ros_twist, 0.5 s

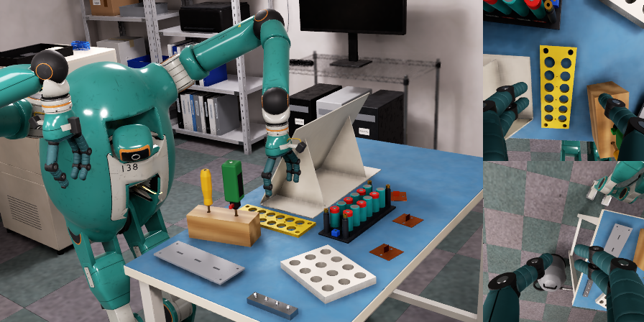R 400 -333 333, 0 0 -100, -39 92 0, 28, tips 0 -23 146, 12 22 147, -12 22 147. L 463 231 135, 0 0 -100, 15 -99 0, 96, tips 0 57 146, 12 -56 146, -12 -56 147. Base. Camera 1556 -854 793, -71 61 -35, 68 73 -8

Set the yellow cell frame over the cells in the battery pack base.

right_twist: {linear: {x: 0.000, y: 0.000, z: 0.000}, angular: {x: 0.00, y: 0.00, z: 0.00}}
right_gripper: {position: 0.028}
right_thumb: {thumb_x: 0.000, thumb_y: 0.000, thumb_z: 0.000}
right_index: {index_x: 0.000, index_y: 0.000, index_z: 0.000}
right_middle: {middle_x: 0.000, middle_y: 0.000, middle_z: 0.000}
left_twist: {linear: {x: -0.082, y: 0.007, z: -0.118}, angular: {x: 0.00, y: 0.00, z: -0.01}}
left_gripper: {position: 0.096}
left_thumb: {thumb_x: 0.000, thumb_y: 0.000, thumb_z: 0.000}
left_index: {index_x: 0.000, index_y: 0.000, index_z: 0.000}
left_middle: {middle_x: 0.000, middle_y: 0.000, middle_z: 0.000}
cmd_vel: {linear: {x: 0.000, y: 0.000}, angular: {z: 0.000}}
